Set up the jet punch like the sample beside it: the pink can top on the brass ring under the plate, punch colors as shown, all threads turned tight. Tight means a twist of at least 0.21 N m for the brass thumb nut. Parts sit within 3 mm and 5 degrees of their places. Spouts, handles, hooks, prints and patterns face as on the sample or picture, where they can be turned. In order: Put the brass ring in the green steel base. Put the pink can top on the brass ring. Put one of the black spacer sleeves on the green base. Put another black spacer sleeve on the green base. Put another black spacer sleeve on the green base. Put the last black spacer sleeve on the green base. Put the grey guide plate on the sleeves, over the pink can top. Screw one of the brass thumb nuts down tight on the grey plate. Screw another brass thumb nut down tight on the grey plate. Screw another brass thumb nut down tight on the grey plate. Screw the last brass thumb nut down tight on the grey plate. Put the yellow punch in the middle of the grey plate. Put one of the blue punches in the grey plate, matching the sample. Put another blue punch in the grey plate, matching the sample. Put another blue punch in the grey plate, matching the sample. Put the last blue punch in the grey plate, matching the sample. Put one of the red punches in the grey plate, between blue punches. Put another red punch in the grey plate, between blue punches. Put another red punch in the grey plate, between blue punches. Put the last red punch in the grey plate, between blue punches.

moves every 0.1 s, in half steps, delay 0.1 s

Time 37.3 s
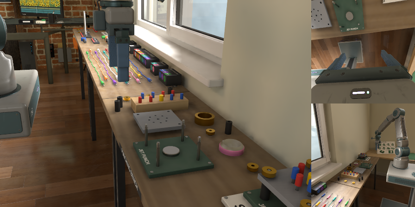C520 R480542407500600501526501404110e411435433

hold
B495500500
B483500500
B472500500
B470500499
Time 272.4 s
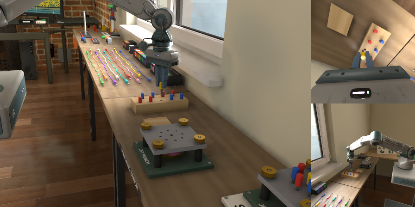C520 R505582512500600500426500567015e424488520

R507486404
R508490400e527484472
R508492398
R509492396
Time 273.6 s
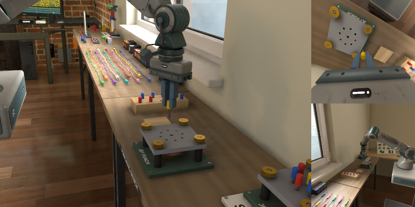C520 R509577446500600500427500568015e445480494

R506508424e531508458
R504510448e523508471
R502506476
hold
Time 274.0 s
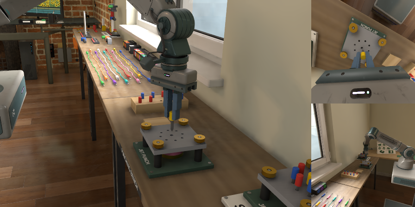C520 R510578434500600500427500568015e450481487

hold
hold
hold
R498500498
R499502496
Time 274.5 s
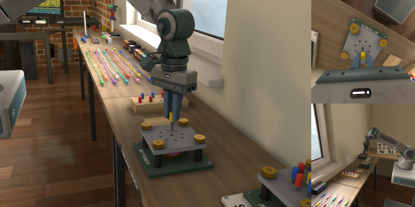C520 R510579434500600500427500568015e451481487

R499506494
R501512496
R500516498
R500520500
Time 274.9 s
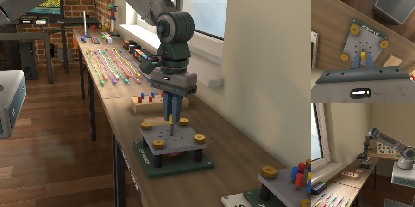C520 R510580433500600500427500568015e451482486

R500522500
R500524500
R500520500
R500514500
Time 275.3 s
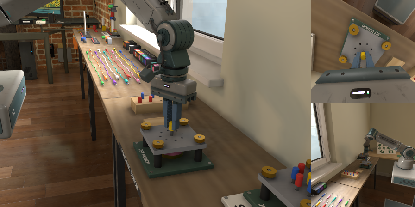C520 R510586433500600500427500568015e453485486

R500508500
hold
hold
hold
R500498500500500500510
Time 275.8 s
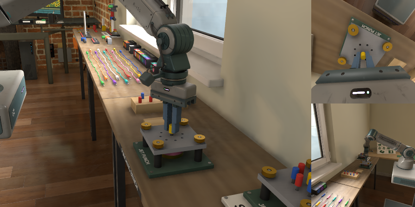C520 R510587433500600500427500568015e453485486

R500498500500500500506
hold
hold
R500490500
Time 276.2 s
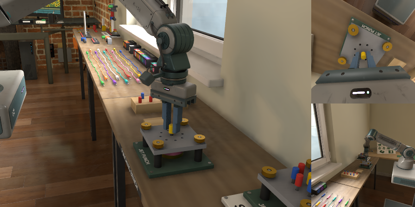C520 R510586433500600500427500568021e453485486

R500472502
R500460514500498500500
R500458536500496500500e476482523
R502470561500494500500e472490536
